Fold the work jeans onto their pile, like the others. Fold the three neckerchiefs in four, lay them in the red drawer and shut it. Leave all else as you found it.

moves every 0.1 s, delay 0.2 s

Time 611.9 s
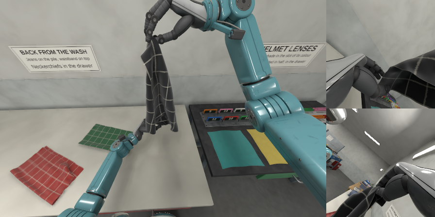C542 R493516331427566484435425486000t514545622i517557625m503553624e570553304 L494613346597477502502500400021t516469623i521435625m504432625e436615252 E500542

Lt500500501i500501500m500503500
Lt500496499i500504499m500502499
Lt499504501i500498501m500499501
Lt500499500i500500501m500500501
Lt501492498i500504499m500503500
Lt500499501i500502500m500503500
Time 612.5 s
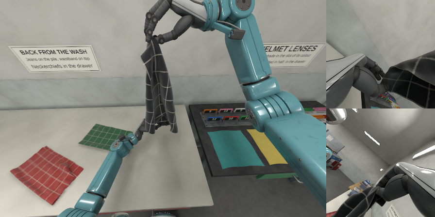C542 R493516331427566484435425486000t514545622i517557625m503553624e570553304 L494613346597477502502500400019t515469623i521437625m504434624e436615252 E500542

Lt500498500i500503500
Lt500491497i499508498m500504499
Lt500499500i500502500m500503500
Lt500499500i500501500m500501500
Lt499507502i501496501
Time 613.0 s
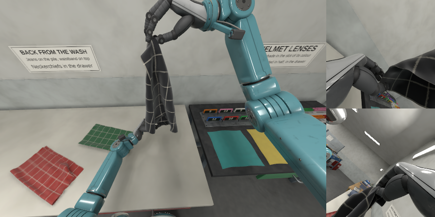C542 R493516331427566484435425486000t514545622i517557625m503553624e570553304 L494613346597477502502500400007t516462622i521443624m504438625e436615252 E500542

Lt500501500i500501500m500501500
Lt501490497i500507498m500504499
Lt502480493i499513495m500507497
Lt500503502i500497501m500501501
Lt500503501i500499501m500499501
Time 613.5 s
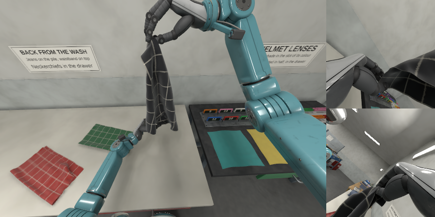C542 R493516331427566484435425486000t514545622i517557625m503553624e570553304 L494613346597477502502500400002t516460622i521445624m504440624e436615252 E500542

Lt500499500i500502500m500500501
Lt499503501i500498501m500500501
Lt500501501i500499500m500500501
Lt499504501i500498501
Lt500498500i500502500m500502499
